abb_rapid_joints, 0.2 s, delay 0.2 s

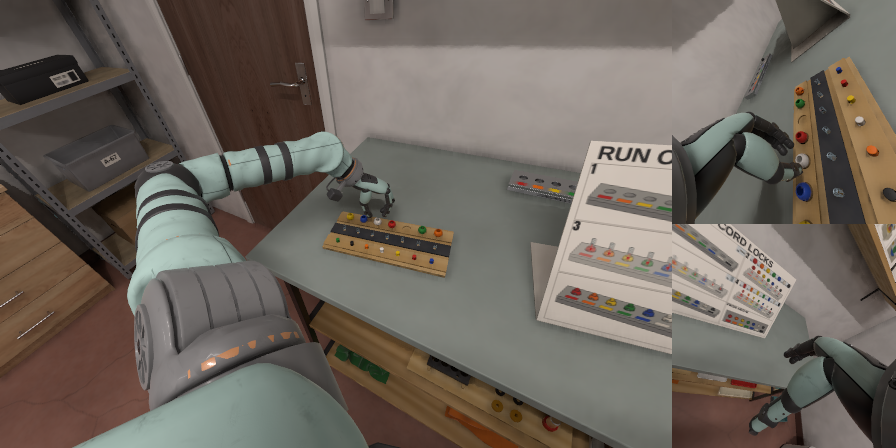R joints 108 83 -68 133 -128 100 -134, 428 -186 278, 0 0 -100, 100 0 0, 81, tips 13 -10 103, 18 89 104, 3 90 105. L joints -25 82 22 101 114 -54 -12, 386 525 47, 0 0 -100, -95 33 0, 20, tips 13 -23 105, 20 -56 106, 6 -55 105. Torso joints 225. Base. Head 62 39. Camera 108 77 514, 26 68 -68, 88 -46 -13
T_ROB_R: MoveAbsJ [107.6,82.9,-68.4,132.6,-127.6,100.1,-134.3], vmax, fine, tool0;
T_ROB_R: g_MoveTo 80.6;
T_ROB_R: Set_thumb [12.6,-10.3,103.3];
T_ROB_R: Set_index [17.8,89.0,104.3];
T_ROB_R: Set_middle [3.4,89.6,105.3];
T_ROB_L: MoveAbsJ [-25.3,82.0,22.3,100.7,113.7,-53.9,-11.9], vmax, fine, tool0;
T_ROB_L: g_MoveTo 20.3;
T_ROB_L: Set_thumb [12.7,-22.7,104.8];
T_ROB_L: Set_index [19.7,-55.6,105.7];
T_ROB_L: Set_middle [5.5,-55.4,105.3];
Set_torso [225.2];
Set_base [0.0,0.0,0.0];
Set_head [62.5,39.4];

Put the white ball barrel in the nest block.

T_ROB_L: MoveAbsJ [-24.6,81.6,21.0,100.3,113.2,-53.4,-12.3], vmax, fine, tool0;
T_ROB_L: g_MoveTo 20.4;
T_ROB_L: Set_thumb [12.8,-22.7,104.8];
T_ROB_L: Set_index [19.6,-55.6,105.8];
T_ROB_L: Set_middle [5.5,-55.5,105.2];
Set_head [62.4,39.4];
